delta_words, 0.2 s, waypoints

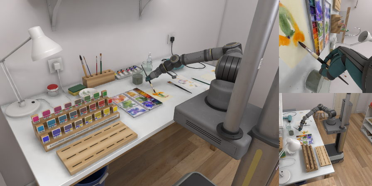R 67 566 1173, -46 71 54, -76 0 -64, 0, tips 15 29 91, 16 46 92, 5 37 54. Base. Camera 634, 1 49 87, 100 -2 0

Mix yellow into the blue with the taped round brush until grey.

R right 21 up 3 near 19 tipaway 0t501504498i501496498m500500499 B500500500
